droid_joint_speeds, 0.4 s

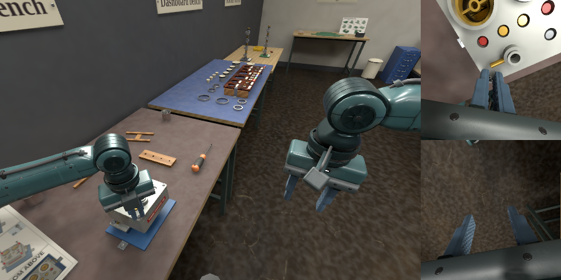R joints 112 54 -104 127 102 -85 -84, 351 -190 264, 0 1 -100, 43 90 1, 50. L joints 65 49 -75 115 73 -93 91, 399 190 136, 0 0 -100, 46 -89 0, 8. Torso joints 447. Base. Head 0 37. Camera 116 0 589, 80 0 -60, 0 -100 0

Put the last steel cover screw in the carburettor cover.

[0.00, 0.00, 0.00, 0.00, 0.00, 0.00, 0.00, 0.54, 0.01, 0.00, 0.01, 0.01, 0.01, -0.01, 0.00, 0.79, 0.000, 0.000, 0.000, 0.000, 0.00, 0.00]
